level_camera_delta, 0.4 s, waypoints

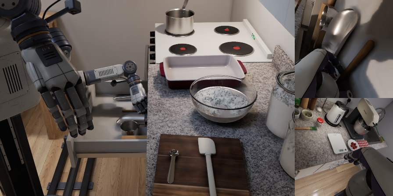R -157 358 509, 0 100 0, 66 0 -75, 96, tips 15 -12 123, 21 106 124, 4 106 125, -13 107 122, -28 104 102. L -34 910 1278, 44 90 -4, 3 3 100, 7, tips 17 -31 106, 18 -63 107, 6 -43 74, -10 -40 66, -21 -39 59. Base. Camera 908, -1 54 84, 100 2 0

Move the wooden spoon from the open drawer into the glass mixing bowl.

R501500500 L500503500500500500494t500496501i500506501m500500500r500500500l500500500 B500500500
